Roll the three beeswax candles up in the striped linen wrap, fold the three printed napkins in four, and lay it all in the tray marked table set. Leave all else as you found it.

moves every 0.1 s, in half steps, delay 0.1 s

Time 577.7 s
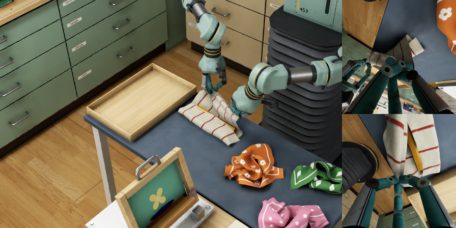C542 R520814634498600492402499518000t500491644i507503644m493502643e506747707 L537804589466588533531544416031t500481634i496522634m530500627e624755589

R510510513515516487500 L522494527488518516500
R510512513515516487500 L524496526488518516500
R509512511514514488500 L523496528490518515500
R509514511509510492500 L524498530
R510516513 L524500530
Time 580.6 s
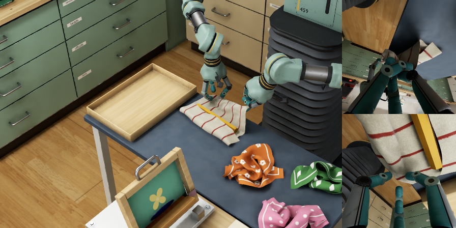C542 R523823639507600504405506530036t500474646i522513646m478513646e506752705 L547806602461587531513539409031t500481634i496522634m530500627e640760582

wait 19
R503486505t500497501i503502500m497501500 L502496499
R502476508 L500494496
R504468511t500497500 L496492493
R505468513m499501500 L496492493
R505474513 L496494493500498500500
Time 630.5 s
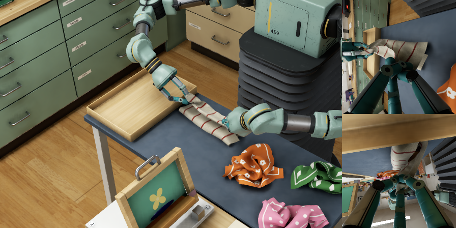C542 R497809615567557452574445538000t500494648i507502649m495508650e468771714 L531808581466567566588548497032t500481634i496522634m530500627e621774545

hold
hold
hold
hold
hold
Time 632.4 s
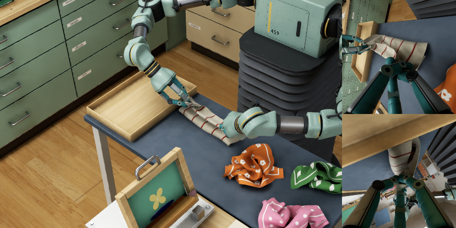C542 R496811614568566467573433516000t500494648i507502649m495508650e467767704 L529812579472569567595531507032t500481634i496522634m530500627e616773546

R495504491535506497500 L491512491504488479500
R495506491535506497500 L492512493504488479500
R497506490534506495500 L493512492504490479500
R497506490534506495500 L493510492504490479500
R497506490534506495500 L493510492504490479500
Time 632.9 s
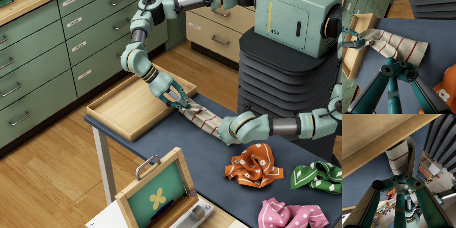C542 R494813612569570481571429496000t500494648i507502649m495508650e468764694 L527815577478570568598516515032t500481634i496522634m530500627e611772547

R497506490535506497500 L492512493504490479500
R497504490532506496500 L493510492504490479500
R499502494524504498500 L495506496503492485500
L499502498
R502498499504502500500
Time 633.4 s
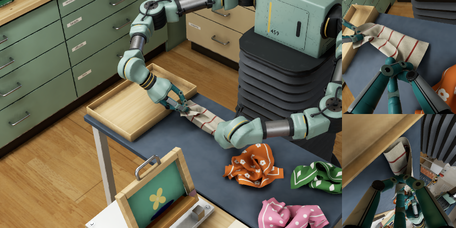C542 R493815611570571493568430479000t500494648i507501649m495508650e470762683 L525817576483571569598502522032t500481634i496522634m530500627e605771549

R503498501
hold
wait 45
Lt500495495i477498483m501514493
Lt500509503i489491495m489506504
Lt500533511i511479508m467493516
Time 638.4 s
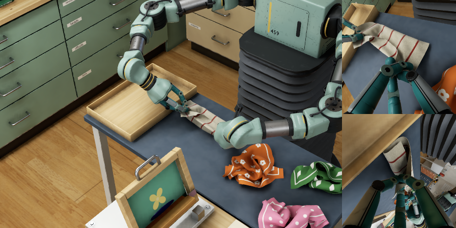C542 R493815610570571493568430477000t500494648i507501649m495508650e470762682 L525817576483571568597501522032t500480633i496522634m530500627e604771549

Lt500545514i525471512m450487519
Lt500547515i527466513m446485521
Lt500539508i522465507m462490514
Lt500532505i488494498m504508499
Lt500530504i465514484m531520484
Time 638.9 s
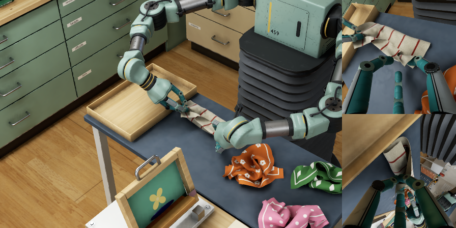C542 R493815610570571493568430477000t500494648i507501649m495508650e470762682 L525817576483571569597501522040t500531647i526489647m480487646e604771549

Lt500541498i493502500m502503500
Lt500520496i512494503m484491504
Lt500500496
Lt500482498i510494502
Lt500482499
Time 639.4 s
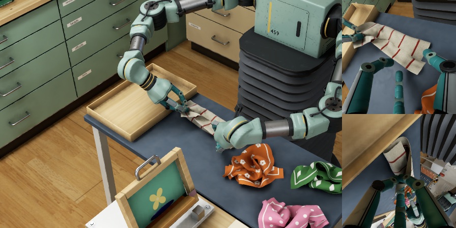C542 R493815610570571493568430477000t500494648i507501649m495508650e470762682 L525817576483571569597501522057t500562647i520488646m480489647e604771549

Lt500486500
Lt500488500
Lt500488500
Lt500488500
Lt500488500
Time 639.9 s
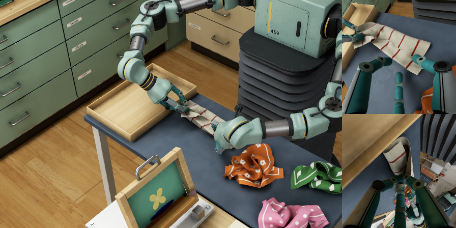C542 R493815610570571493568430477000t500494648i507501649m495508650e470762682 L525817576483571569597501522045t500540647i522487647m477487647e604771549

Lt500488500
Lt500488496i484509493m516509492
Lt500499500i500499500m500500499
Lt500500501i503498501
Lm492495503
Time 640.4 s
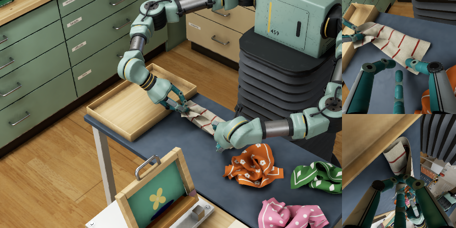C542 R493815610570571493568430477000t500494648i507501649m495508650e470762682 L525817576483571569597501522027t500526645i516490645m483491644e604771549

Li504498501
Lt500499500
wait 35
L507494484t500502500i502499500m498499500
L513490470
L518486458
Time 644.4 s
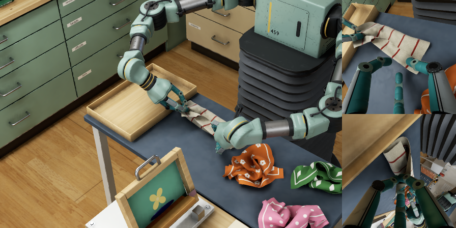C542 R493815610570571493568430477000t500495648i508501649m496508649e470762682 L525817575484571569598501522038t500527647i523486646m477487646e604771549

L519484457
L521482463
L519480469499502503500
Rt500520488 L518480479491508509500
L516478484483516519500
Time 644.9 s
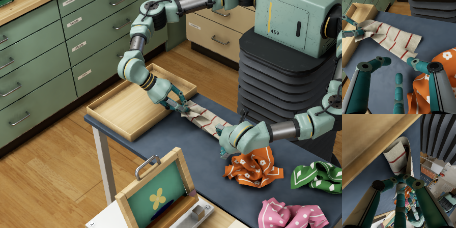C542 R493815610570571493568430477000t500495648i508501649m496508649e470762682 L529814567483571568598502522040t500528647i524486647m476486646e606768548

L517474490478522526500
L518472492474524531500
L519470496474526531500
L519468501474526531500
L519466505474526531500
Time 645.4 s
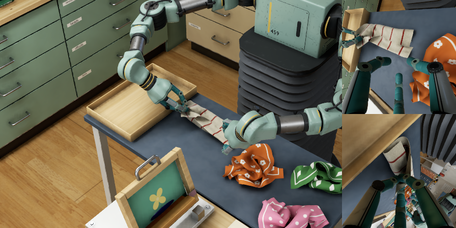C542 R493815610570571493568430477000t500495648i508501649m496508649e470762682 L532810564479578559597522505040t500528647i524486647m476486646e613764545

L518466508475524530500
L514474508480518522500
hold
hold
hold
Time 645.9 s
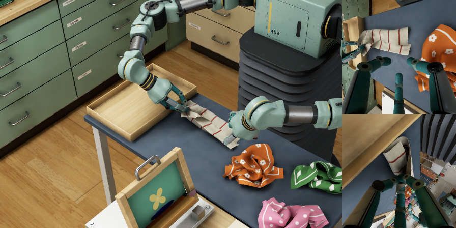C542 R493815610570571493568430477000t500495648i508501649m496509649e470762682 L534805565474582551592536488040t500528647i524486647m476486646e620761543

hold
L501498502
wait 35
R500496504501502502500 L505496513493494495500t500503500i503498500m497498500
R498496508 L507496524484486488500t500512500i510494500m490494500
R494494510500504504500 L505496534479482482500t500519500i517490500m483490500
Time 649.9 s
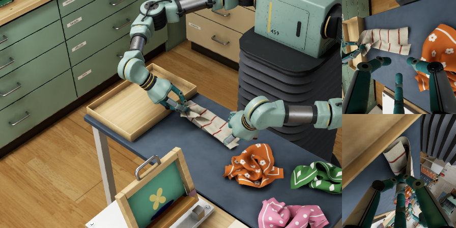C542 R493815610570571493568430477000t500495648i508500649m497509649e470762682 L534805565474583550593536488041t500529647i525486647m475486646e620761543

R495494512500506504500 L504496539475480480500t500516500
R494494510500506504500 L500496541474478478500i509495500
R496496509500506504500 L498496542472478479500
R496496509502506503500 L494496542472478479500
R496496509502506503500e498500501 L492496543472480479500e437504519
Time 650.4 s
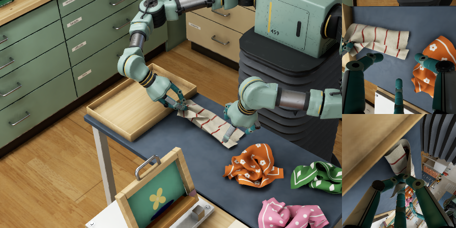C542 R492814612568573491569432475000t500495648i508500649m497509649e469761685 L535805572481592533598522497079t500547647i541476647m459476646e616755544

R498494508502506503500e498498505 L488496544472480479500e426552528
R498494508500506504500e500498509 L488498544475480480500e416574534
R498496505500506504500 L485500543475478480500e412570543
R498496505500506504500 L483498544475478480500e412548547
R500496504502506503500 L480498546475478480500e409526551
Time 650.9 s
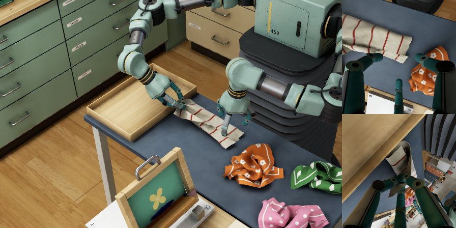C542 R491814613566575489570434471000t500495648i508500649m497509649e468761688 L532805580492599513599507508080t500548647i541476647m459476646e602761549

R500496504502506503500 L478496547475478480500e410510555
R502496503502506503500 L477498545472478479500e412494556
R502496503500506504500 L476500543473478481500e416490559
L473504542481484486500
L472508543
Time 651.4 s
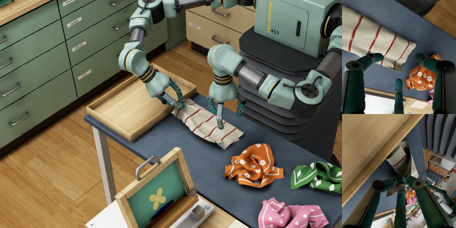C542 R490814614563576487570436468000t500495648i508500649m497509649e468760690 L528805588506600495597495523080t500548647i541476647m459476646e584764559

L468516545
L466524546
L460532548
L460534548
L471524535
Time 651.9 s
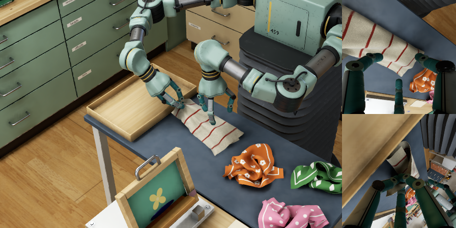C542 R490814614563577486570437467000t500495648i508500649m497509649e468760691 L521809597510599491596493527080t500548647i541476647m459476646e574766568

L486512519
hold
hold
hold
hold
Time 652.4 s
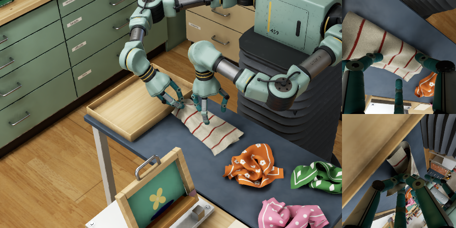C542 R490814614563577486570437467000t500495648i508500649m497509649e468760691 L516813601510599491596493527080t500548647i541476647m459476646e571769572

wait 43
Rt500518489i474489482m521480482 L508492498501504502500
Rt500508494i484495489m511486489 L510486494504508503500
Rt500493498i500504496m494496496 L515480489505512504500
Rt500484500i509509498m485501498 L518478487505514504500
R504496500t500484500i511511499m483503499 L522478486505514504500
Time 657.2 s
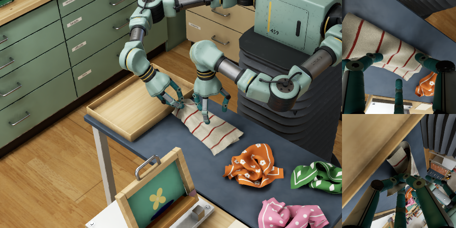C542 R490814614563577486570437467002t500492646i510501647m495507647e468760691 L518811600508599492597494523080t500548647i541476647m459476646e573768570

Ri510509500m486505500 L524478486504514503500e524484473
Rt500497499i505504500m494503500 L526480485504514503500e524482473
Ri501501501m499501501 L530478483505514502500e526482472
R503496501t500501500m501500501 L530478481506514503500e531486469
Ri499500500 L532478480506514503500
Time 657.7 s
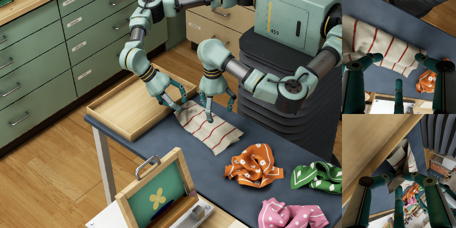C542 R490814614563577486570437467028t500479646i519511646m481511646e468760691 L522808597505600494599495514080t500548647i541476647m459476646e577765565

R503494501 L532478480505514504500
Rt500499500i500500499m500500499 L534478479505514504500
R497492502 L536476478506518506500
R490490503i501501500m499501500 L539476476508524507500
R481486506 L544476473508528507500
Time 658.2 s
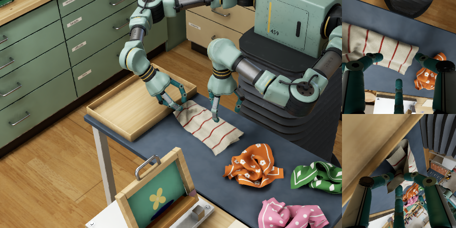C542 R490813614563577486570437467027t500478646i518510646m482510646e468760691 L528804593502600497600498504080t500548647i541476647m459476646e584764559

R474484507 L550476470508530509500
R473482508 L551476472508530509500
R477480508t500495500i504502500m496502500 L551478472508532509500
R487480505497494506500t500487500i512506500m489506500 L547480474506532506500
R495482503493488513500t500480500i518510500m482510500 L544482473503534505500
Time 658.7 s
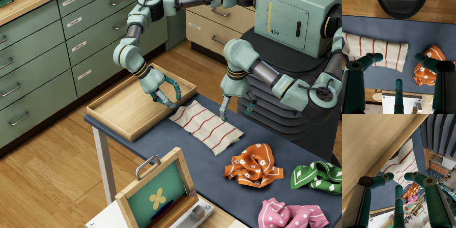C542 R485811615563577486570437467030t500477646i519512646m480511647e468758691 L536799588496600503598505483080t500548647i541476647m459476646e596763552

R503482501492484518500t500475500i522513500m478513500 L543482474501534506500
R504482500491482521500t500481500i518510500m482510500 L541484475500536504500
R506482499491482521500 L542484477500536504500
R507482501491482521500i505503500 L539484476500536504500
R507482501491482521500 L537484477500534504500
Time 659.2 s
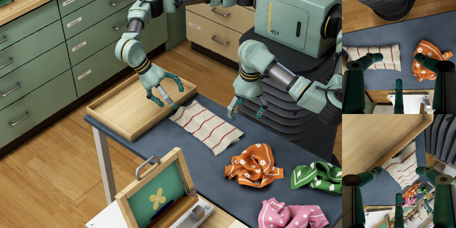C542 R484808615555582488579443478086t500448647i544525646m456525647e467754692 L544796583493600506591509460080t500548647i541476647m459476646e606761547

R507482501491482521500 L536486478500534504500
R509482500491482521500 L536486478498536505500
R510482501489482522500 L537488479498536505500
R513484502489482522500 L534488479498536505500
R514482501489482522500 L534490479500534504500
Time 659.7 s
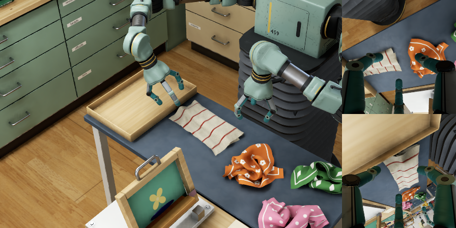C542 R484805615544589488589455491089t500447647i546526647m454526647e467750692 L551794578491599507578511439080t500548647i541476647m459476646e616759544

R516484500491482521500 L532490480500534504500
R516484500493482520500 L529492482500534504500
R514488501494488515500 L521494488
R510492501 L512496493499514503500
hold
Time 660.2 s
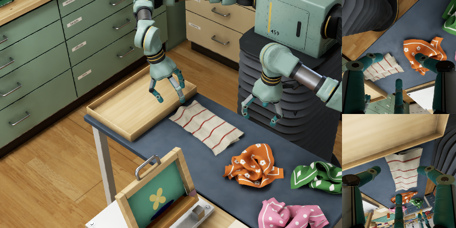C542 R487803615533594487594467505089t500447647i546526647m454526647e467747693 L557792574490599509562514423080t500548647i541476647m459476646e624757542

hold
hold
hold
R521498497500492504500t500492500i507504500m493505500
R539498492500484509500t500483500i515508500m486509500
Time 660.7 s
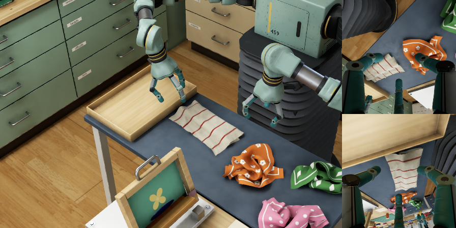C542 R487802615532594487595469506090t500447647i546526647m454526647e467746694 L558792574490599509560514421080t500548647i541476647m459476646e625757542

R553500489500476512500t500481500i516510500m484510500
R557500487499474514500
R555502488499474514500
R553504489501476513500i502501500
R551506489501476513500
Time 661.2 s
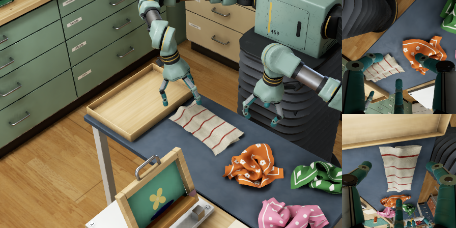C542 R497803613525596491595477521129t500427647i562536647m438536647e468745688 L558792574490599509560514421080t500548647i541476647m459476646e625757542

R551506489500476512500
R547506490498474513500
R545508491499474514500
R543508490499474514500
R541510491501474513500
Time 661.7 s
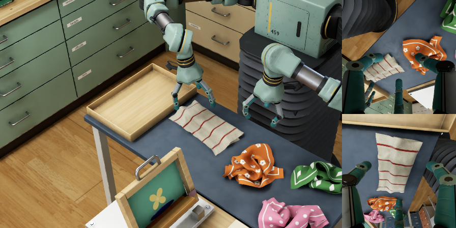C542 R506805611518598495592486538130t500427647i563537647m437536647e470743681 L558792574490599509560514421080t500548647i541476647m459476646e625757542

R539510492501474513500
R537512493501474513500
R533512493500476512500e518488458
R531512494500476512500t500496500i503502500m496502500
R528512493500480512500t500493500i507504500m493504500
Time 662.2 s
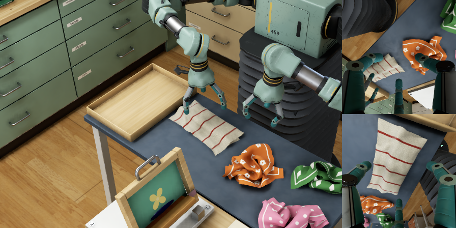C542 R513808609509600497584494553130t500427647i563537647m437537647e474741673 L558792574490599509560514421080t500548647i541476647m459476646e625757542

R527514494500484509500i506503500
R525518495501488506500
R523522496501490506500m499500500
R521524497501490506500
R519526496501490506500
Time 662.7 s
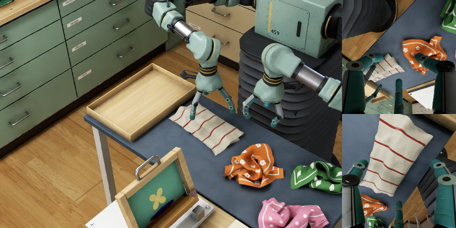C542 R518812608504600499579498562142t500420647i570540647m430540647e476740666 L558792574490599509560514421080t500548647i541476647m459476646e625757542

R519526496501490506500
R516526496503490505500
R511518499
hold
R501502502
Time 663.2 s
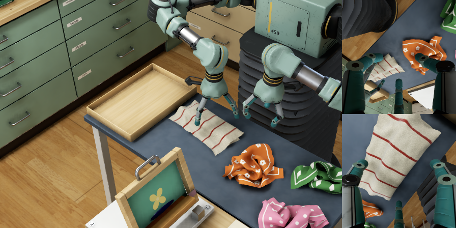C542 R521817607500600500575500567142t500420647i570540647m430540647e479742661 L558792574490599510560514421080t500548647i541476647m459476646e625757542

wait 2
R501498502
R501500502
R501504502
R502510503
R502512503498500501500
